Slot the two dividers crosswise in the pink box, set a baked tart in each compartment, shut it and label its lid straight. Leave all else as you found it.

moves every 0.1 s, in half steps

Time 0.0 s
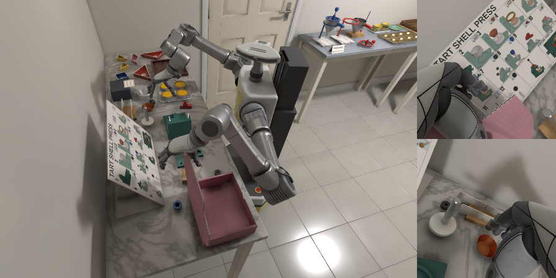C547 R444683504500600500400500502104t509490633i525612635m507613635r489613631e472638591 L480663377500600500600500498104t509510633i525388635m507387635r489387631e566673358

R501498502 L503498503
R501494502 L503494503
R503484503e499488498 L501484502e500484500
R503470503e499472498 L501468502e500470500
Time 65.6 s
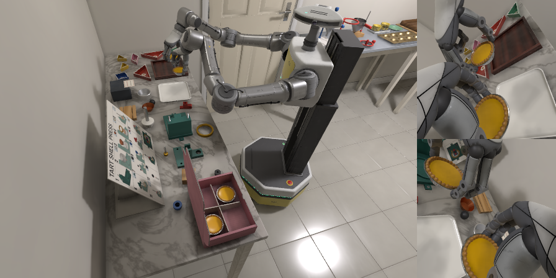C547 R453663576485598511439499421070t511506634i526591635m507593635r489544566e540656628 L466663538485598490556500417068t512492634i526408635m507406635r489455566e523645448

R525448511t499505500 L501450476500520500500
R516468507t499505500 L501468486500512500500t500495500
Rt499504500 Lt500495500
R504496502t498504500 Lt499495500
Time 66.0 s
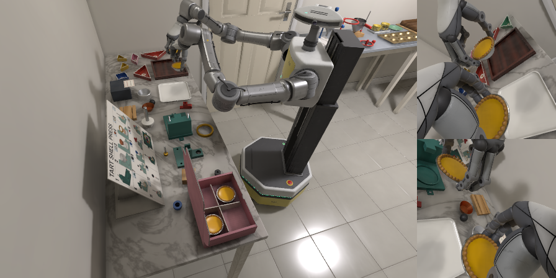C547 R456656578486598511439500421069t511506634i526591635m507592635r489544566e541652630 L465656535485599492547500412067t512491634i526408635m507407635r489455566e523641446

Rt498504500 Lt499495500
Rt498505500i500497500m500497500 Lt499495500
Rt498505500 Lt499496500 B499502500
Rt498505500 Lt499496500 B497506502
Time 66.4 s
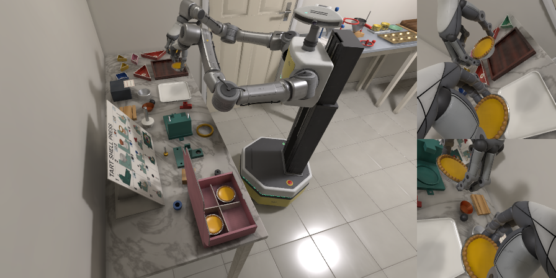C547 R456656578487599511439500421068t511506634i526590635m507592635r489544566e541651630 L465656535485599492548500412067t512491634i526408635m507407635r489455566e523641446

Rt498505500 Lt499496500 B494513505
Rt498505500 L503496495t499496500 B491521508
Rt498505500 Lt499496500 B488528510
Rt498505500 Lt499496500 B485535512
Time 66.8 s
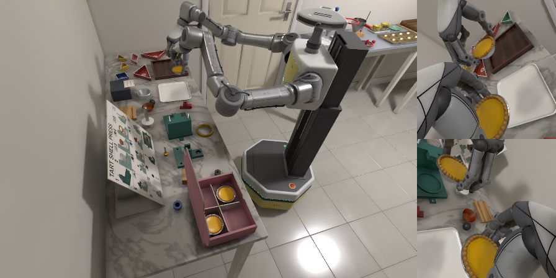C547 R458656566486599510441500419068t511506634i526590635m507591635r489544566e541652619 L468656523485598491549500413067t512491634i526408635m507407635r489455566e528641435

Rt498505500 Lt499496500 B482541515
Rt498505500 Lt499496500 B479546517
Rt498505500 Lt499496500 B477551519
Rt498505500 Lt499496500 B475556520
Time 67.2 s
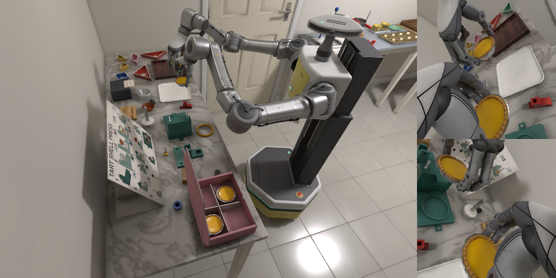C547 R463656537486599510445500417068t511507634i526590635m507591635r489544566e544652595 L475656495485599491554500416067t512491634i526408635m507407635r489455566e539641409

Rt498505500 Lt499496500 B473560522
Rt498505500 Lt499496500 B471562523
Rt498505500 Lt499496500 B470564524
Rt498504500 Lt498496500 B470566524
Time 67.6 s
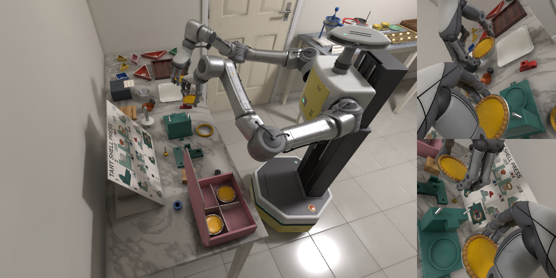C547 R472656497485599509450500413067t511507634i526590635m507591635r489544566e549652560 L487656456486599490559500419066t512490634i526408635m507407635r489455566e557641375

Rt498504500 Lt498496500 B470567525
Rt498504500 Lt498496500 B470567525
Rt498504500 Lt498496500 B470565524
Rt498504500 Lt498496500 B471564524
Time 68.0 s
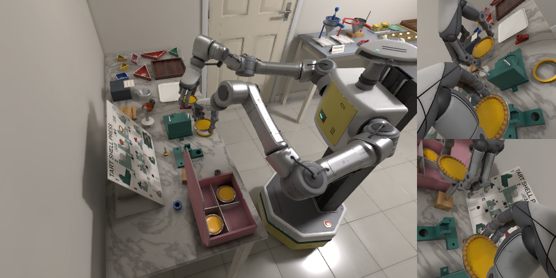C547 R485656455485599508457501410067t511507634i526590635m507591635r489544566e557651524 L503656415487599489565500424066t512490634i526409635m507407635r489455566e578641340

Rt498504500 Lt498496500 B472561523
Rt498504500 Lt498496499i500503500 B474558521
Rt498505500 Lt498496499 B475554520
Rt498505500 Lt498496499 B477550518
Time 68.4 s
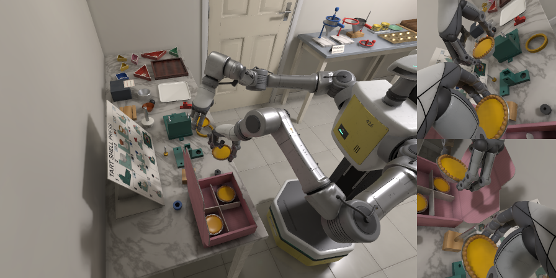C547 R499656419484598507463501407067t511507634i526590635m507591635r489544566e566651492 L519656380487599488570500428066t512490634i526409635m507407635r489455566e599641310

Rt498505500 Lt498495500i499502500 B480544516
Rt498504500m500497500 Lt498495500 B483538514
Rt498504500 Lt498495500 B486532512
Rt498504500 Lt498495500 B489526510
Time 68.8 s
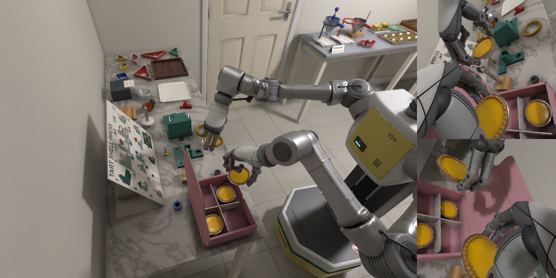C547 R509656395484598506467501406067t511507634i526590635m507591635r489544566e573652472 L532656357488599488573501431066t512490634i525409635m507407635r489455566e614641291

Rt498505500m500498500 Lt498496500 B492519507
Rt498505500 Lt498496500 B495511504
Rt498505500 Lt498496500
Rt498504500 Lt498495500
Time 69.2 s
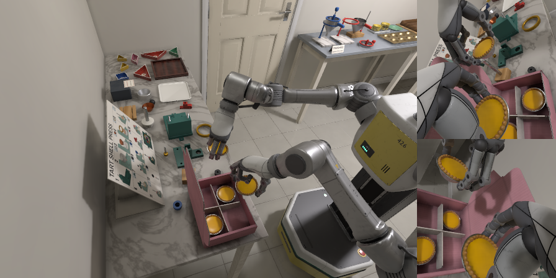C547 R513656387484598506468501405066t512508634i526589635m507591635r489544566e576652465 L536656350488599488574501432066t512490634i525409635m507407635r489455566e619641285

Rt498504500 Lt498495500
Rt498504500 Lt498495500
Rt498505500 Lt498496499i501501500
Rt498505500 Lt498496499
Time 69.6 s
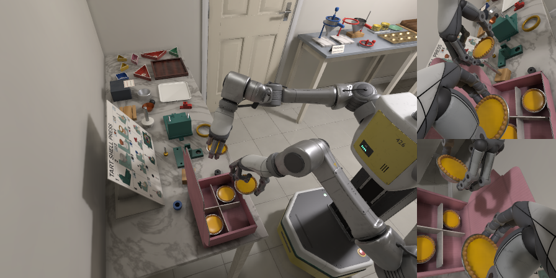C547 R513656388484599506468500405066t511507634i526589635m507591635r489544566e576652465 L535656350488599488574500432065t512490634i525409635m507407635r489455566e619641285

Rt498504500 Lt498496499
Rt498504500 Lt498496500i500502500
Rt498504500 Lt498496500
Rt498504500 Lt498496500
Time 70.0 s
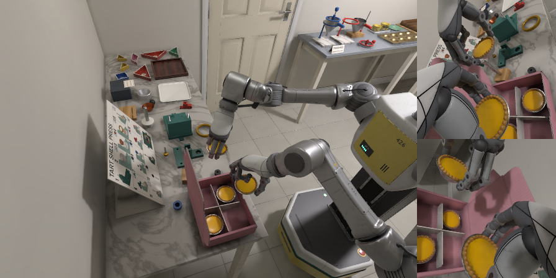C547 R513656388484599506468500405066t511507634i526589635m507591635r489544566e576652465 L535656350488599488574500432065t512490634i526409635m507407635r489455566e619641285

Rt498504500 Lt498496500
R500510494t498504500 L503510500t498496500
R498528486t498504500 L504528499t498496500
R494552474t498504500 L506552498t498495500m500504499
R490570464t498504499 L506570498t498495500
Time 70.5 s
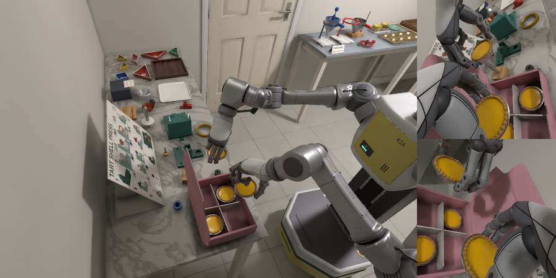C547 R512662385484599506468500405066t511507634i526589635m507591635r489544566e576655463 L536662350488599488574500432065t512490634i526409635m507407635r489455566e620645284

R488586455t498504499 L507586496t498495500m500503500
R489592452t498504500 L509594498t498495499i500503500
R490590454t498504500 L509592498t498496499i500504500m500501500
R490584456t498505500i500497500m500497500 L509584498t498496500
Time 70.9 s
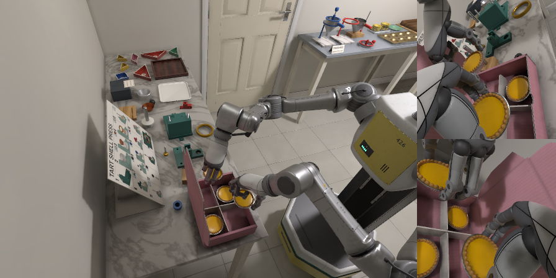C547 R509681375484599506468501405066t512507634i526589635m507591635r489544566e577664456 L537682349488599487574500432062t512488634i526410635m507410635r489455566e623657281

R492568465t498505500 L507566499t498495500m500502500
R495550475t498505500 L506548500t498495500m500502500
R498528486t498505500 L504528502t498495500
Rt498505500 Lt498495500i499503500
